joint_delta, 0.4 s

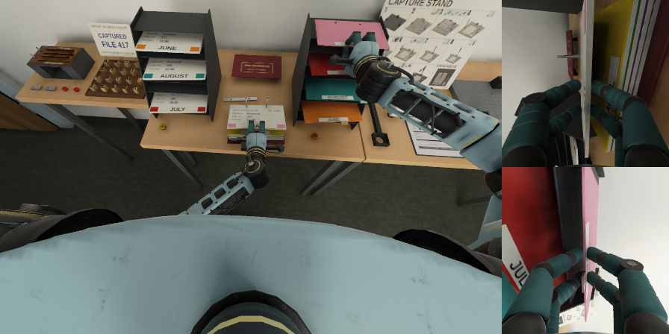R joints 62 57 -76 101 -3 -45 84, 683 -274 261, 97 -4 -24, 24 -1 97, 0, tips 19 -5 130, 19 8 130, -19 7 130, -19 -5 130. L joints -1 2 -48 96 -63 -54 71, 502 7 75, 95 3 -31, -31 -1 -95, 9, tips 18 13 130, 19 -13 131, -19 -13 130, -19 13 131. Torso joints 700. Base. Head 4 67. Camera 112 2 615, 39 3 -92, 6 -100 0

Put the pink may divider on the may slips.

R400630497698272425670500t500517491i500476486m500477487r500523486 L472506493540513481473499t500500500i500500500m500500500r500499500 B500500500
